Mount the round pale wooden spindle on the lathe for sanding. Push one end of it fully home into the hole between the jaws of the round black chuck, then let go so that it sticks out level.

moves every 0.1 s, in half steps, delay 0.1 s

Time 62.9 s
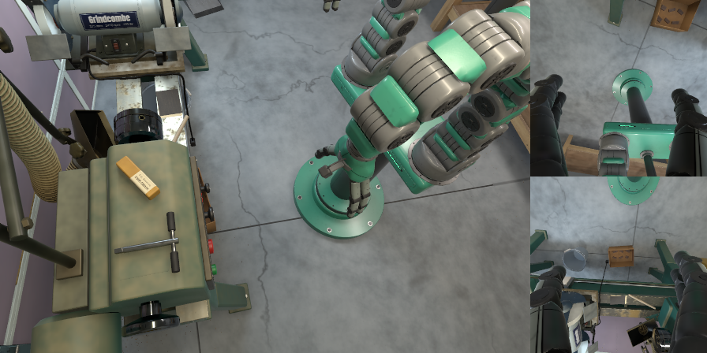C565 R547629444500600500532500405126t500425646i512574647m488574647e602568472 L555659324500600500454500589126t500575645i512426647m488426647e611583353

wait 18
R497500497 L496498498t500499500i500501500m500501500
R484504486503494503500t500506500i500494500m500494500 L481492494498502505500t500494500i500506500m500506500
R467508470504488506500t500512500i500489500m500489500 L460484486496502514500t500488500i500512500m500512500
R448512450506482511500t500511500i500489500m500489500 L434476477493504521500t500488500i500512500m500512500
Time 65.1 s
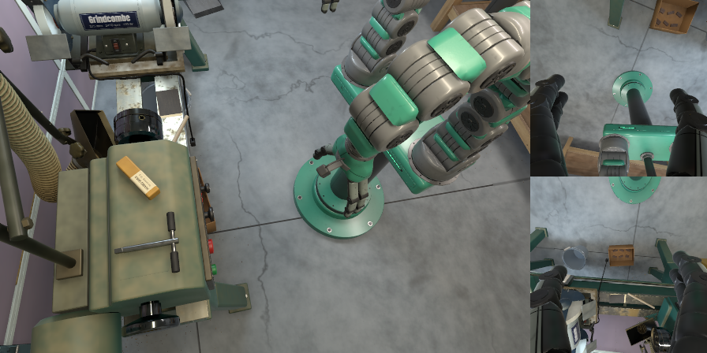C565 R543630441498600501536502407119t500431646i512567647m488567647e599568469 L551657323496600499455499589119t500569646i512433647m488433647e610583353

R433516435509478515500t500509499i500490499m500490499 L413470470490506526500t500490500i500511500m500511500
R425520427510474517500t500507500i500489500m500489500 L404466466488506532500t500493500i500511500m500511500
R424520424509472519500t500506500i500489500m500489500 L402466465488506536500t500495500i500511500m500511500
R426520425508472521500t500506500i500488500m500488500 L404466466487506538500t500495500i500511500m500511500
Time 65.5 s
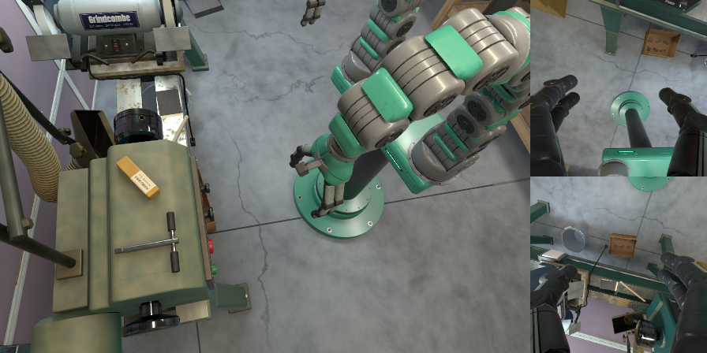C565 R529634427487599507551513415095t500442646i512554647m488554647e591571454 L532650316476597492459497591094t500558646i512447647m488447647e605584349

R426520425508472521500t500506500i500489498m500489498 L405468466487506538500t500494500i500511497m500511497
R428518426508470521500t500507499i500489493m500489493 L410470466485506537500t500493500i500511493m500511493
R428520426508470521500t500508500i500488487m500488487 L413474465485508537500t500492499i500512487m500512487
R431522430508470521500t500509498i500488486m500488486 L418478468486508540500t500491498i500512487m500512487
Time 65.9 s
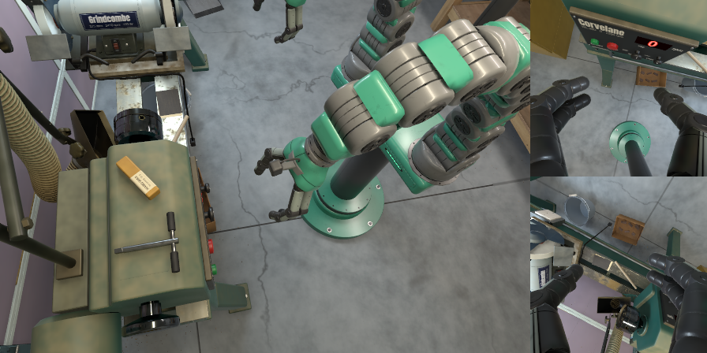C565 R513637411472596510565526428071t500450645i512538640m488538640e584575441 L512644308453587486465496593071t500550646i512462640m488462640e602587346

R434520431510470522500t500509494i500489490m500489490 L420480469486506540500t500491494i500511491m500511491
R434520431510470522500t500509491i500489496m500489496 L423482472486506540500t500491491i500510496m500510496
R437522435510470522500t500510488i500490499m500490499 L426488474486506540500t500490487i500509498m500509498
R438520437508470521500t500511489i500495500m500495500 L431490473486506540500t500489489i500506499m500506499
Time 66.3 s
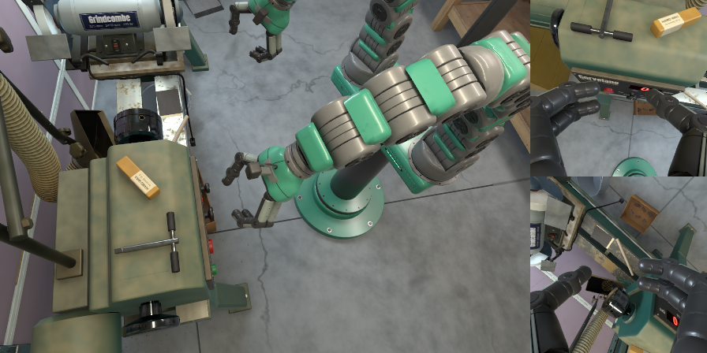C565 R498642396456589510574542448042t500464634i512523631m488523631e579581429 L494640301429568482471495596042t500535634i512476631m488476631e601591342

R442520439508470521500t500510493i500495500m500495500 L432490476485508537500t500491493i500505500m500505500
R441520441508470521500t500507497 L432496476485508537500t500493497i500504500m500504500
R447522443510470522500t500506500 L433498479486506540500t500494499
R447520448510470522500t500505500 L436500482486506540500t500495500
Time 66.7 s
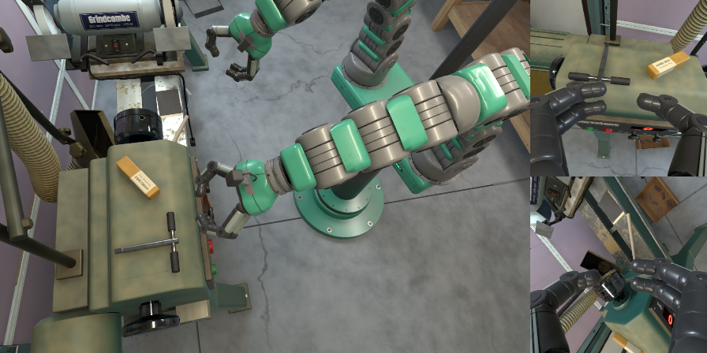C565 R487646385445583506576554464030t500473629i512520631m488520631e575587421 L481638297415549481476497597030t500527629i512480631m488480631e598598336

R450520451508468521500 L436500482487506538500t500498500
R450520456509468519500t500505499i500498499m500498499 L436504482489504530500t500496499i500502499m500502499
R451522458508470521500t500501500i500500499m500500499 L439508484492502523500t500498500i500501500m500501500
R452522461510470522500t500502499i500498499m500498499 L447510487t500498500i500501500m500501500
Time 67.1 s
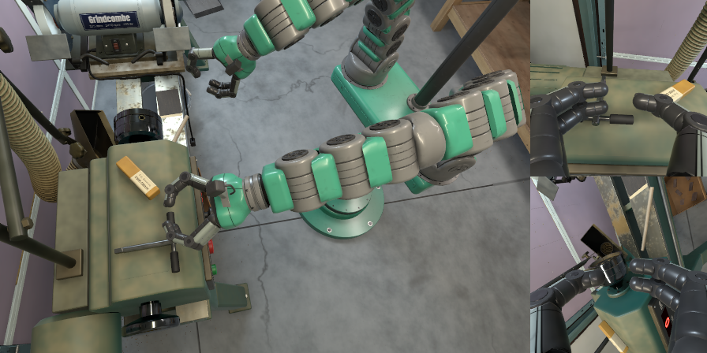C565 R476650376433575499574566485024t500478629i512519630m488519630e572592416 L467638293406529482481499598024t500523629i512482630m488482630e592612329

R455522464510470522500t500501500i500501500m500501500 L458508490497500507500t500495499i500504499m500504499
R455522469509468519500i500501501m500501501 L477504498t500499500i500501500m500501500
R455522473509470519500 Lt500499501i500499501m500499501
R455524478508476517500 Lt500500501i500497501m500497501
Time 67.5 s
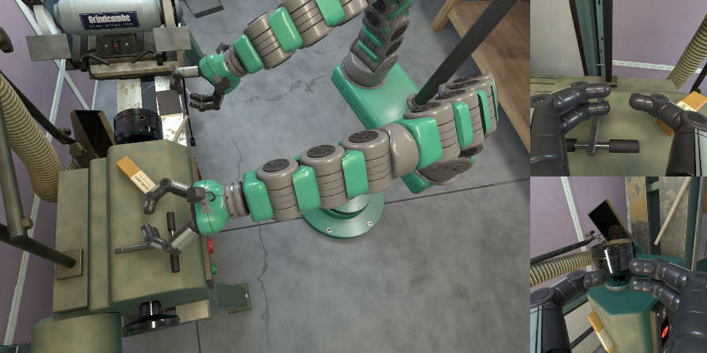C565 R467654369425565489565576505024t500479629i512520631m488520631e568597414 L462639292405526482481500598020t500521629i512483630m488483630e586617330

R454522480506482511500
R459520484501490507500 Li500499500m500499500
R466516489
R480508495
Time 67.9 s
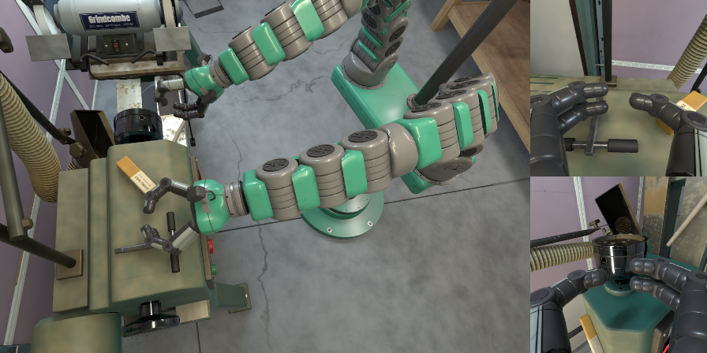C565 R458659365423562485561579512024t500479629i512520631m488520631e562602412 L462639292405526481481500598022t500520629i512481631m488481631e586617330

L498500499
hold
R498502499
hold
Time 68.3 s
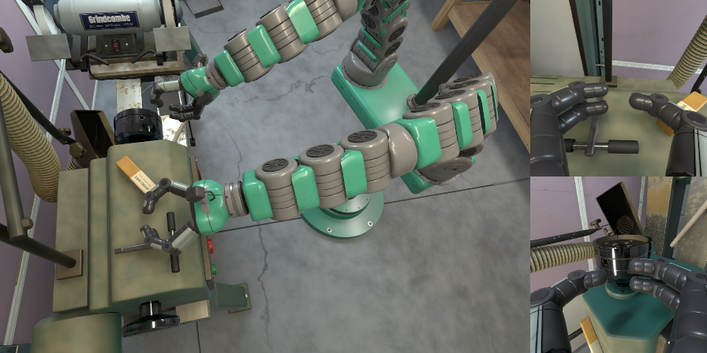C565 R457659365423561485560579512024t500479629i512520631m488520631e561602412 L462639292405526481481500598022t500520629i512481631m488481631e586617330

hold
R490512498 L501510498
R477524496500498500500 L501518498500498500500
R470532498 L501520498
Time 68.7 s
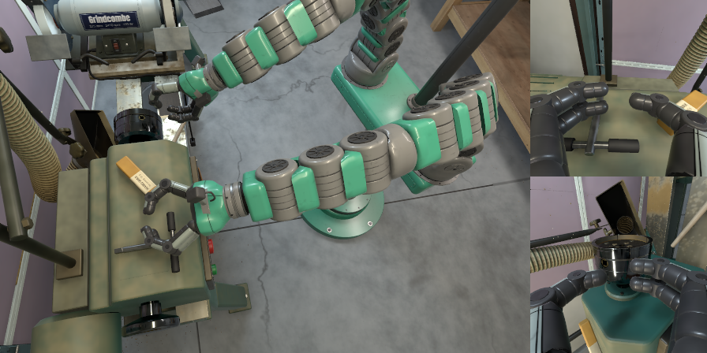C565 R455661364423562485560579512024t500479629i512520631m488520631e559604412 L462641292405526481480500598022t500520629i512481631m488481631e586618330

R472530499 L501516498
R478522499 L500518500
R485514500 L500518500
R489510500 L500516500
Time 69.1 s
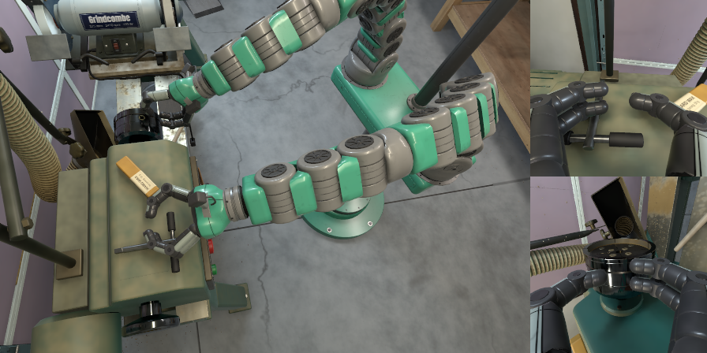C565 R450666364423562484560579512024t500479629i512520630m488520631e554607411 L462644292405526480480500598022t500520629i512481631m488481631e586620329

R490510498 L500514500
L500510500
hold
Rt500500501
R491508500i500501503
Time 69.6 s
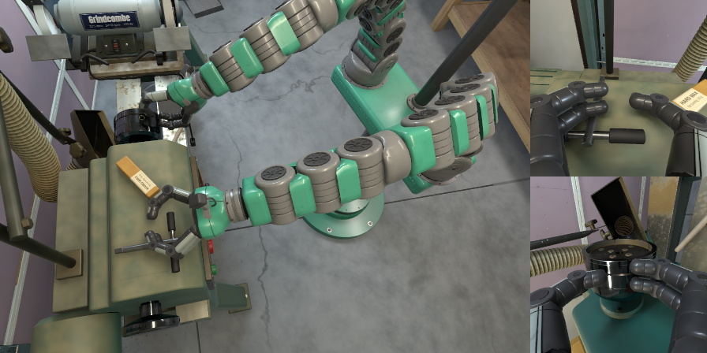C565 R450666364423561484560579512024t500479629i512520629m488520630e554608411 L462645292405526480480501598022t500520629i512481631m488481630e586621329

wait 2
Rt500500502i500501504
R492508499m500500502e484500506
Re482500512 Lm500499500
Rt500499501i500501504
